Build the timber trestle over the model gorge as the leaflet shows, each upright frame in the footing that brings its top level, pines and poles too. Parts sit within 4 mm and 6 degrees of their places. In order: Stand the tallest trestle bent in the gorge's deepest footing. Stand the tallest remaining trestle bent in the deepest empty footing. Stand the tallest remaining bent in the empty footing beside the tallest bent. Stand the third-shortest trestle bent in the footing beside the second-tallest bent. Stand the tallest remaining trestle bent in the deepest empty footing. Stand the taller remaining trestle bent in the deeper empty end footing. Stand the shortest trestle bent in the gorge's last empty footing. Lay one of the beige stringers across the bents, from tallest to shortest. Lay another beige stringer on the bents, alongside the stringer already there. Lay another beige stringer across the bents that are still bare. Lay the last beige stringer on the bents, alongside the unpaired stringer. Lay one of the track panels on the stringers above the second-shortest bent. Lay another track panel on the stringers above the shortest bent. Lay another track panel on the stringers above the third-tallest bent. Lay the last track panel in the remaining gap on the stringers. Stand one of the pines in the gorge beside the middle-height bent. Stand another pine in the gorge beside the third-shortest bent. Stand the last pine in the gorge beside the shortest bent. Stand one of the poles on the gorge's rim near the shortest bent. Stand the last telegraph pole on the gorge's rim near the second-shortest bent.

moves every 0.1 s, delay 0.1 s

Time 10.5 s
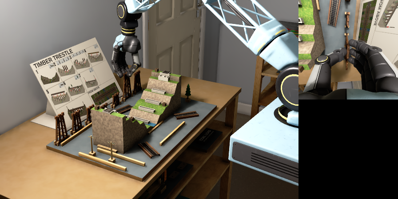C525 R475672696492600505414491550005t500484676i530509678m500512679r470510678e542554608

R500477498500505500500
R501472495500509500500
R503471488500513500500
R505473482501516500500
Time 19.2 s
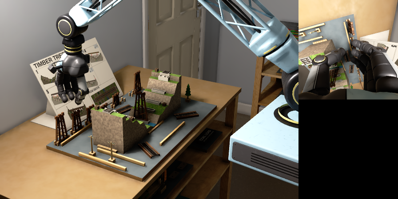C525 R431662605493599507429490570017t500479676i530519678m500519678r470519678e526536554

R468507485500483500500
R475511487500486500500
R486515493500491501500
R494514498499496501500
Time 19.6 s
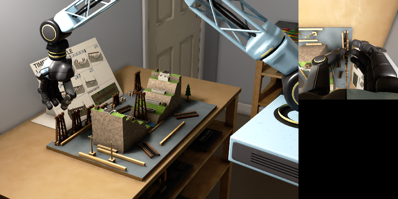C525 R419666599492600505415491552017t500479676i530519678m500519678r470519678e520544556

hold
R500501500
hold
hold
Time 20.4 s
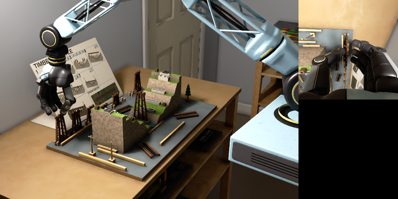C525 R419671598492600504414491550017t500479676i530519678m500519678r470519678e518546557

R500512500
R500509500
R500505500
hold
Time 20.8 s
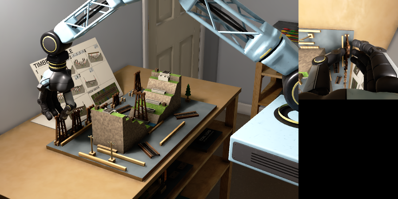C525 R419675598492600504414491550017t500479676i530519678m500519678r470519678e517548557

hold
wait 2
Rt500502500i500498500m500499500r500499500
Rt500505500i500495500m500496500r500496500
hold
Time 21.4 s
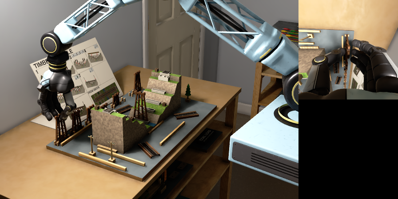C525 R419676598492600504414491550016t500479676i530518678m500519678r470518678e517548557

Rt500505500i500495500m500496500r500496500
Rt500505500i500495500m500496500r500496500
Rt500505500i500495500m500496500r500496500
Rt500505500i500495500m500496500r500495500
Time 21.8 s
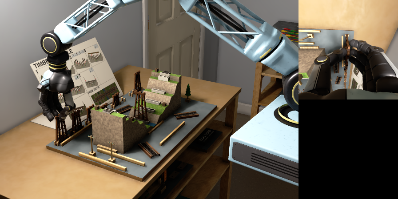C525 R419676598492600504414491550006t500485676i530512678m500514678r470513678e517548557

Rt500499500i500495500m500501500r500495500
Rt500502500i500499500m500499500r500500499
Rt500504498i500500499m500497499r500500499
R500499500
R500493500i500500499r500499500
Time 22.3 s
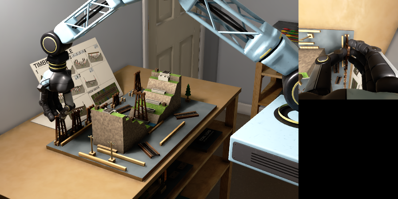C525 R419676598492600504414491550005t500486676i530508678m500514679r470512678e517548557

R500485500500501500500
R502476501501504500500m500496499r500498500
R504471501501508500500
R508466502500513500500
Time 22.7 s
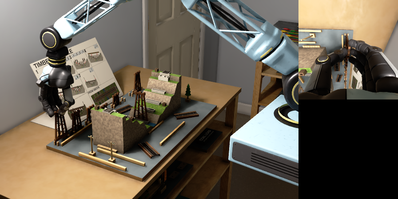C525 R419670598492600505415490552005t500487676i530508677m500514679r470512678e518545556

R513465505500516500500
R520468508500518500500
R525474509500518500500
R528480510500518500500
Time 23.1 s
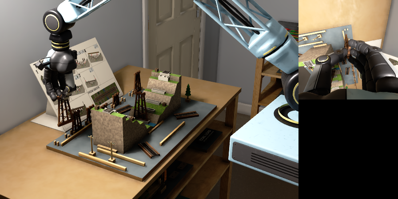C525 R425655600492599507429490570004t500487676i530508677m500514679r470511678e525537552

R530485511500518500500
R531490512501518500500e513486489
R530494512501518499500
R530497511500518499500
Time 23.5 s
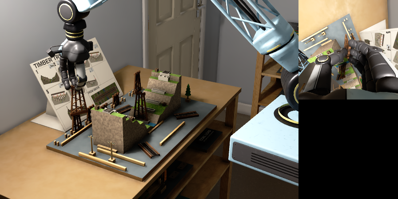C525 R437649605493599509451489586004t500487676i530508677m500514679r470511678e532529548

R530498512500519500500
R531499512501518500500
R530499510501518499500
R530500511500518499500
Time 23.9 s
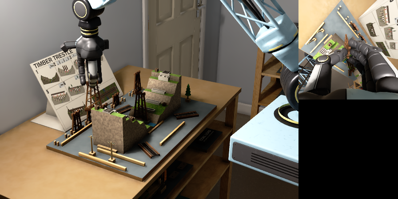C525 R451648610496599510477489597004t500487676i530508677m500514679r470511678e537524545

R530500512500518500500
R531500512501518500500
R532501511501518499500
R532503511500518499500
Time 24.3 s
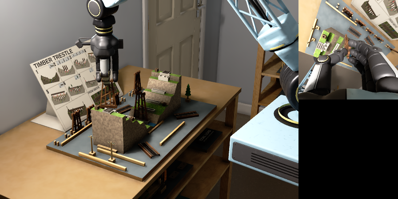C525 R464648615499599512504489599004t500487676i530508677m500514679r470511678e541521544

R532505513500518499500
R532511513501518499500
R530517511501518500500
R523524508500516500500
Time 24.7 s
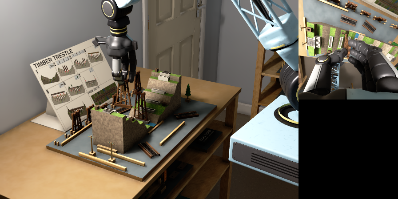C525 R478650621502599512531488594004t500487676i530508677m500514679r470511678e544519543

R516527507500514499500
R508526503500510499500
R503521500501506500500
R501511500
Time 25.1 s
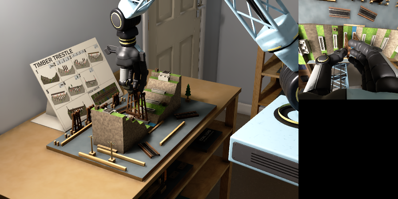C525 R485662623505599511550488586004t500487676i530508677m500514679r470511678e539522545

hold
R500500500500500500500t500503499m500495498
hold
R500500500500499500500
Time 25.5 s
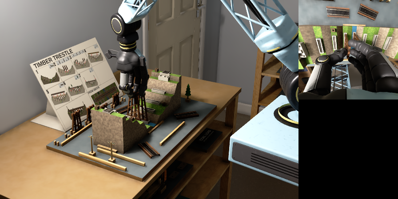C525 R485665623505599511552488585004t500487676i530508677m500514679r470511678e537524545

R499502499501495499500
R499504499502492499500
R500504498501494499500
hold
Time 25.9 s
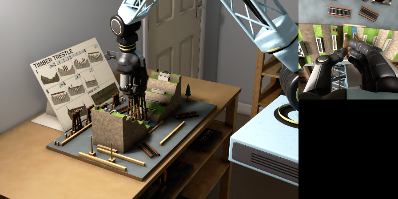C525 R485665623505599513546486588004t500487676i530508677m500514679r470511678e537524544

hold
hold
R500500501499499501500
R500502501
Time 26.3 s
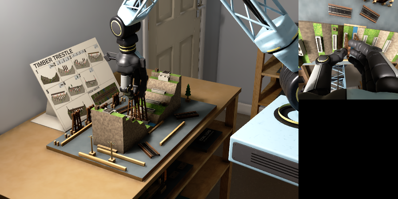C525 R485666623505599513544486589004t500487676i530508677m500514679r470511678e537524544

R501504501
R500505500
R500506500
R500506500
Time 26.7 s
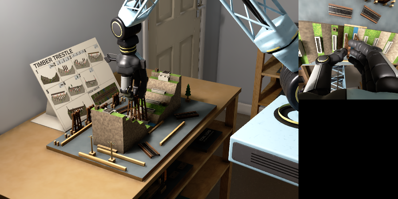C525 R485668623505599512544487589004t500487676i530508677m500514679r470511678e537524546

hold
hold
hold
hold
Rt500501500m500498499
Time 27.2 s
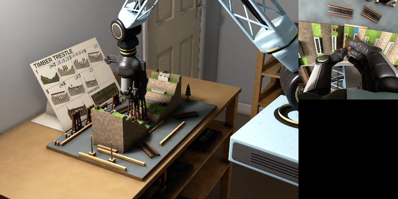C525 R485669623505599512544487589004t500487676i530508677m500514679r470511678e536525546

Rt500499500m500499500r500499500
Ri500501500m500501500r500501500
hold
Rt500499500i500502500m500501500r500502500
Rt500498500i500502500m500502500r500502500
Rt500494500i500506500m500505500r500506500
Rt500494500i500508501r500507500
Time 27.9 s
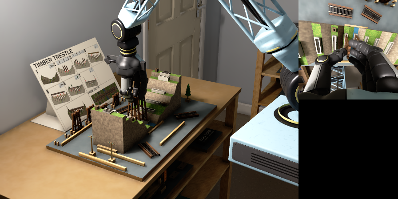C525 R485669623505599512544487589008t500485676i530510677m500516679r470512678e536525546

Ri500508501
Rm500500499r500503500
hold
hold
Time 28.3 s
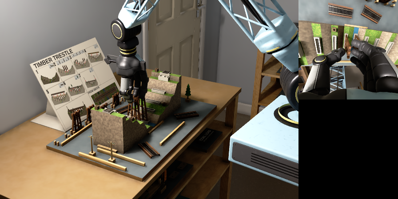C525 R485669623505599512544487589017t500479676i530518678m500520679r470519678e536525546

hold
hold
R500496500
R501489500
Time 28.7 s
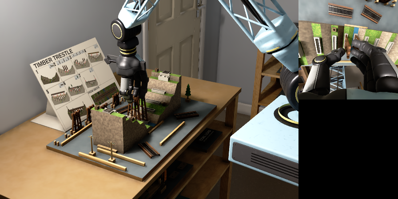C525 R485669623505599512544487589017t500479676i530519678m500519678r470519678e536525546

R501481503500497500500
R501475509500493500500
R501477521499489500500
R501485534499485500500
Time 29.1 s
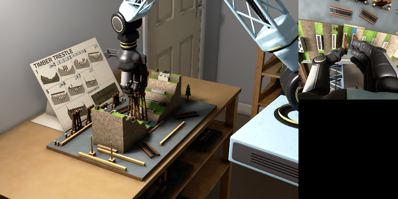C525 R485662625504599513539487591017t500479676i530519678m500519678r470519678e540522546

R501494543499483500500
R501500545499482500500
R501504543499481500500
R501505541500481501500
